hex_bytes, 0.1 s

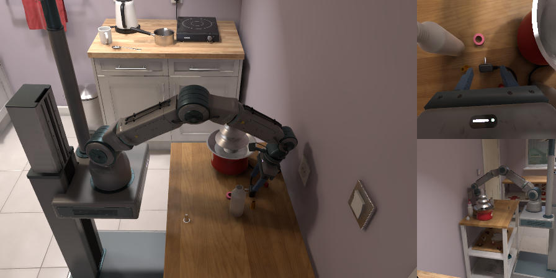R 211 902 870, -35 94 0, -2 0 100, 62. Base. Camera 975, 2 63 78, 100 -4 0

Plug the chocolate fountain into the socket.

800800800800800800709800800800
